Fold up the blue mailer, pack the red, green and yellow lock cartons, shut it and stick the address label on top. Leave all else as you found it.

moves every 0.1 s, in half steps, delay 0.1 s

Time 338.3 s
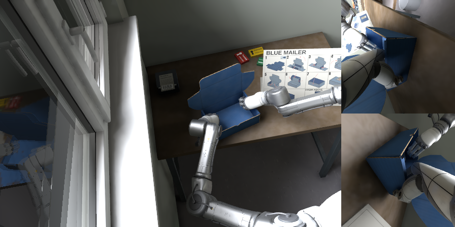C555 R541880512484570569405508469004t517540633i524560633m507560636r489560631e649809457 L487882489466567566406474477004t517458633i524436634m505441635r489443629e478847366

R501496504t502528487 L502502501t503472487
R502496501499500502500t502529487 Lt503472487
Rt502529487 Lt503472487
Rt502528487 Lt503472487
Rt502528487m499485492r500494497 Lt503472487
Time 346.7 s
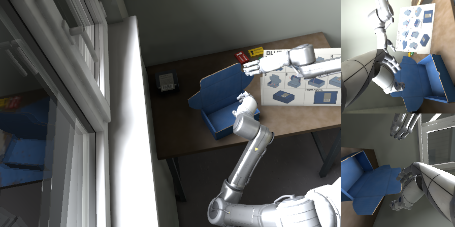C555 R548814510453569554413474458069t512508634i525594635m507593635r488594631e669759458 L525812458460573555432517428040t514477634i525421635m506421636r489421631e499830351

R501460496e492460500 L501460498e501460502
R501458496e492460500 L501460498e501458502
R503462497e492462500 L501462498e502460499
R502468499e492468500 L502468499e503462497
R501480498 L502480499e502474499
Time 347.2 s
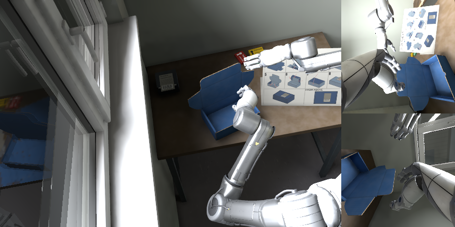C555 R548804510453569554413474458069t512508634i525594635m507593635r488594631e669748458 L525802458460573555432517428040t514477634i525421635m506421636r489421631e499820350

R501490496 L501490498e502488501
hold
hold
hold
hold
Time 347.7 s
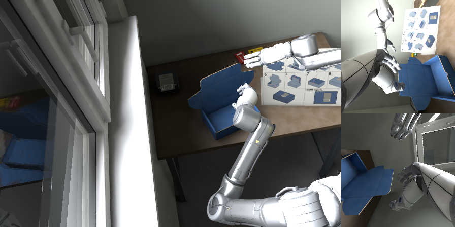C555 R548802510453569554413474458069t512508634i525594635m507593635r488594631e669746458 L525800458460573555432517428040t514477634i525421635m506421636r489421631e499816349

B501500501
B505500502
B511500505
B518500509
R497502503 B525500513
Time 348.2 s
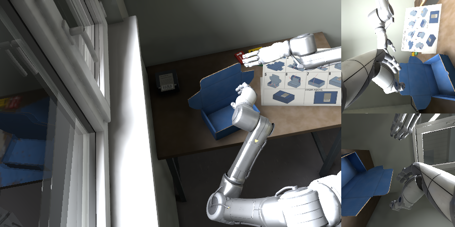C555 R545801512452569554414474457069t512508634i525594635m507593635r488594631e665746463 L522799460459573555434517427040t514477634i525421635m506421636r489421631e497816352

B531500516
B537500518
B541500520
B545500522
B548501524
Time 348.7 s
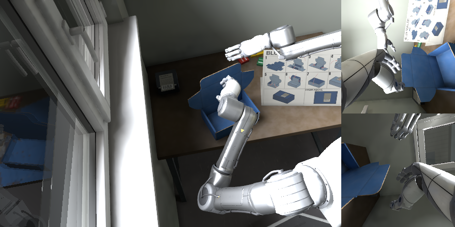C555 R527802525449569551416474452069t512508634i525594635m507593635r488594631e652746479 L507799471456573552438517423040t514477634i525421635m506421636r489421631e491816360

B551501526
B552501526
B553500526
B552501526
B551501526
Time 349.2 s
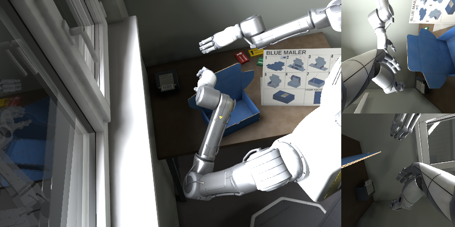C555 R494802543444570545422474443069t512508634i525594635m507593635r488594631e622746513 L481800487450573547446517417040t514477634i525421635m506421636r489421631e475816376

B549501524
B545500523
B541500521
B537500519
B531500515
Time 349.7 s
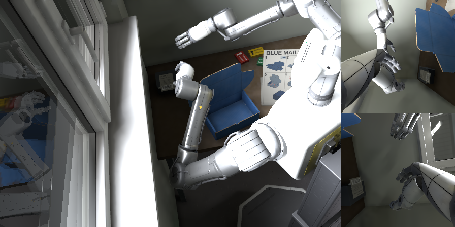C555 R470802553441570541426474437069t512508634i525594635m507593635r488594631e602746531 L461800497447573543453517413040t514477634i525421635m506421636r489421631e465816384

B525500512
B519500509
B512500507
B505500503
hold
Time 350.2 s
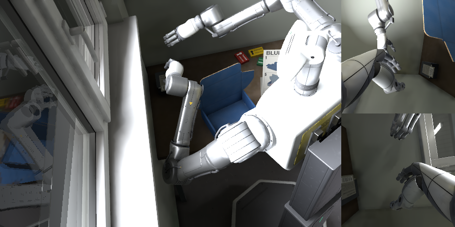C555 R458802558439570538429474435069t512508634i525594635m507593635r488594631e589746542 L450800501446573541456517412040t514477634i525421635m506421636r489421631e458816389

hold
hold
hold
hold
hold
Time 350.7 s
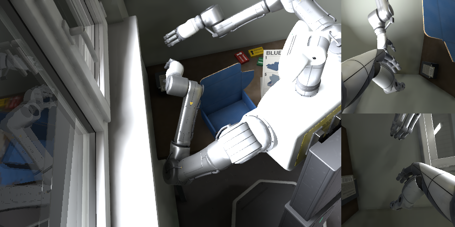C555 R459802557439569539429474435069t512508634i525594635m507593635r488594631e589746542 L451799500445573541456517412040t514477634i525421635m506421636r489421631e458816389

hold
hold
hold
hold
R488524490493514496500
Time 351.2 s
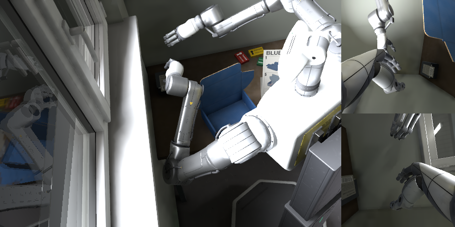C555 R459802557439569539429474435069t512508634i525594635m507593635r488594631e589746542 L451799500445573541456517412040t514477634i525421635m506421636r489421631e458816389

R476548482485528493500
R475554480484534491500
R479546487484534491500
R485536495482532490500
R493530502482532490500
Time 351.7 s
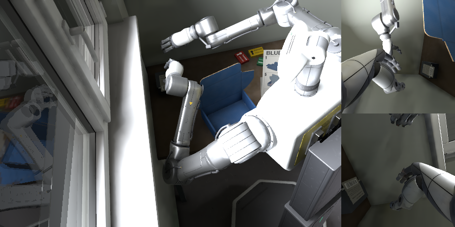C555 R453814555457580542412473461069t512508634i525594635m507593635r488594631e583764537 L451799500446573541456517412040t514477634i525421635m506421636r489421631e458816389

R504520514482532490500
R516510524480532490500
R532498539480532490500
R549488553478528489500
R566480564480522490500
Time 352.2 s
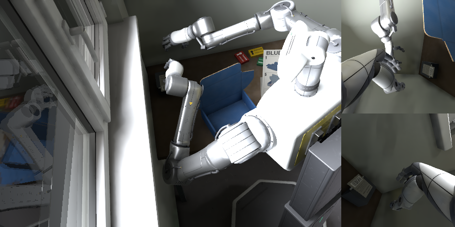C555 R458817562475590536403477489069t512508634i525594635m507593635r488594631e581765536 L451799500446573541456517412040t514477634i525421635m506421636r489421631e458816389

R579476568482516490500
R588480567486510491500
R591484564488504492500
R595494559490500493500e547444517
R596502555494496494500
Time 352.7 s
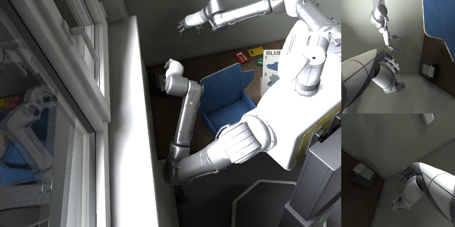C555 R480814579485596525401484502069t512508634i525594635m507593635r488594631e594752542 L451799501446573541456517412040t514477634i525421635m506421636r489421631e458816389

R598514549496492493500
R598524543496488493500
R598536536498486493500
R596546529499484496500
R594556523500484494500
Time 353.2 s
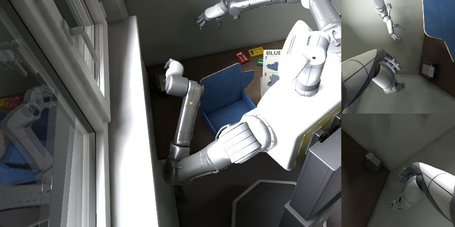C555 R505820591488597521401489493069t512508634i525594635m507593635r488594631e609746544 L451799501446573541456517412040t514477634i525421635m506421636r489421631e458816389

R589564517500482494500
R582570511502482494500
R579576508504482495500
R576580505506482495500e514552490
R571584499506480495500e509552486
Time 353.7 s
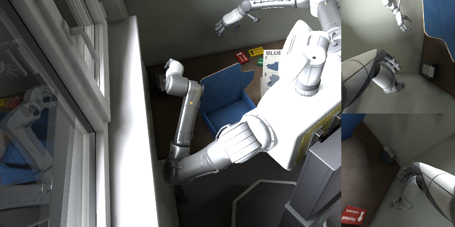C555 R528839596488597521403493477069t512508634i525594635m507593635r488594631e620757542 L451799501446573541456517412040t514477634i525421635m506421636r489421631e458816389

R566586495506480495500e503556484
R563584492505482497500e501558484
R547568491503486497500
R531544495503492497500
R514520496
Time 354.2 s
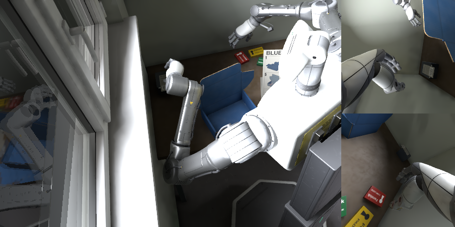C555 R543860595487597522408497462069t512508634i525594635m507593635r488594631e623771538 L451799501445573541456517412040t514477634i525421635m506421636r489421631e458816389

hold
R499496496
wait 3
R499496498
R497494495
hold
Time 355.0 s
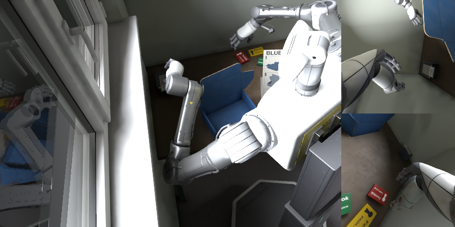C555 R545862595488597523408498462069t512508634i525594635m507593635r488594631e623772537 L451799501445573541456517412040t514477634i525421635m506421636r489421631e458816389

hold
hold
R497538495500496500500
R496580493
R497598491500496500500
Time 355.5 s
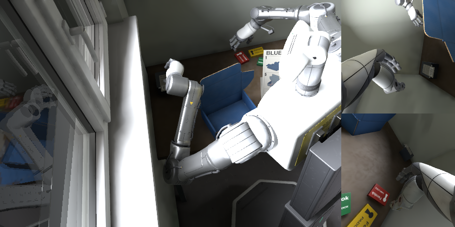C555 R544867595487597522408497460069t512508634i525594635m507593635r488594631e621774537 L451799500445573541456517412040t514477634i525421635m506421636r489421631e458816389

R497588495
R499570496
R500548494
R500522492
hold
